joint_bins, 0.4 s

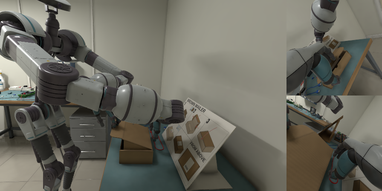R joints 79 29 -81 56 126 -78 -89, 736 -106 88, -18 19 -97, -25 94 23, 61, tips 22 18 153, 30 99 155, 6 99 154. L joints 74 14 -97 121 7 -99 83, 496 -172 141, 28 7 -96, -92 29 -25, 69, tips 21 -13 153, 30 -102 155, 6 -103 155. Torso joints 541. Base. Camera 786 -828 468, -16 96 -23, 98 18 5

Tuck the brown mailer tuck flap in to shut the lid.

126 130 128 131 127 130 128 130 128 128 128 128 128 128 128 128 128 119 126 115 120 115 133 136 147 128 128 128 128 128 128 128 128 128 128 128 128 128
